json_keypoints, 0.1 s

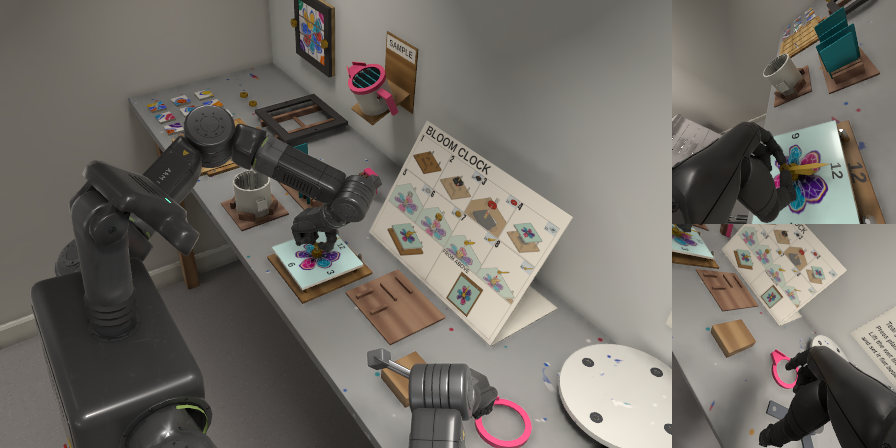R 436 -267 133, 0 0 -100, 91 42 0, 61, tips 15 -5 125, 15 99 125, 6 43 74, -10 41 65, -21 39 59. L 495 263 60, -1 3 -100, 39 -92 -3, 2, tips 18 -34 107, 18 -57 108, 6 -45 63, -10 -43 56, -22 -42 51. Base. Camera -8 -670 979, 40 67 -63, 86 -51 0
{"right": {"points": [435.9, -267.1, 252.7, 399.2, -283.8, 132.7, 472.5, -249.9, 132.7], "thumb": [15.0, -4.8, 124.6], "index": [15.2, 98.6, 125.5], "middle": [6.3, 43.3, 74.2], "ring": [-9.6, 40.7, 65.4], "little": [-21.0, 39.1, 59.3]}, "left": {"points": [496.7, 259.8, 179.7, 499.4, 252.8, 59.4, 490.7, 273.3, 60.1], "thumb": [17.7, -33.6, 106.5], "index": [18.3, -57.2, 108.5], "middle": [6.5, -44.7, 63.0], "ring": [-9.8, -42.9, 56.1], "little": [-21.9, -41.6, 51.3]}, "base": [0.0, 0.0, 0.000]}

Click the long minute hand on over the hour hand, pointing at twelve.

{"right": {"points": [436.0, -267.2, 252.6, 399.2, -284.0, 132.6, 472.7, -249.9, 132.6], "thumb": [14.7, -5.6, 124.2], "index": [15.2, 98.2, 124.9], "middle": [6.3, 43.3, 74.3], "ring": [-9.7, 40.7, 64.8], "little": [-20.7, 39.1, 59.3]}, "left": {"points": [497.3, 260.0, 177.2, 499.5, 254.1, 56.9, 491.6, 272.5, 57.5], "thumb": [18.3, -40.8, 103.2], "index": [19.7, -49.5, 104.4], "middle": [6.5, -44.7, 62.9], "ring": [-9.9, -42.4, 56.5], "little": [-21.3, -40.8, 52.1]}, "base": [0.0, 0.1, 0.000]}
